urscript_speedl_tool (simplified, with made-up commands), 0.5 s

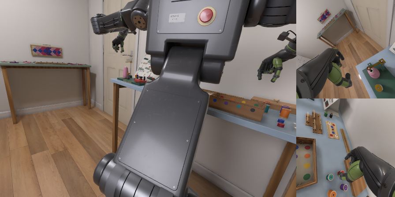R 581 40 656, 0 100 0, -11 0 99, 33, tips 16 14 124, 15 80 125, 6 44 74, -10 40 66, -21 40 59. L -247 -22 1197, 0 100 1, 72 1 -70, 32, tips 16 -14 108, 15 -80 109, 6 -44 74, -10 -40 66, -22 -39 60. Base. Camera 1005, 3 28 96, 100 -9 0

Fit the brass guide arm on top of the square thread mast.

halt
